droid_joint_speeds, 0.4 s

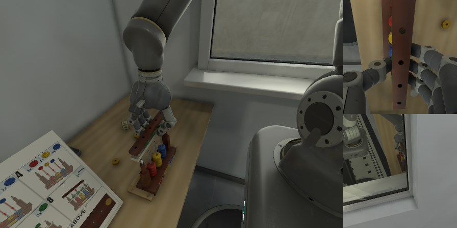R joints 70 22 62 134 -43 41 4, 439 -82 181, 7 1 -100, 100 4 7, 19, tips 0 -23 175, 30 19 178, 0 20 178, -30 20 178. Torso joints 721. Base. Camera 216 230 511, 36 -72 -59, -91 -42 -5

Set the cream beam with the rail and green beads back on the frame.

[-0.09, 0.03, -0.12, 0.06, -0.07, -0.11, 0.13, 0.97, 0.000, 0.000, 0.000, 0.000, 0.000, 0.000, 0.000, 0.000, 0.000, 0.000, 0.000, 0.000, 0.000, 0.000, 0.000, 0.000]
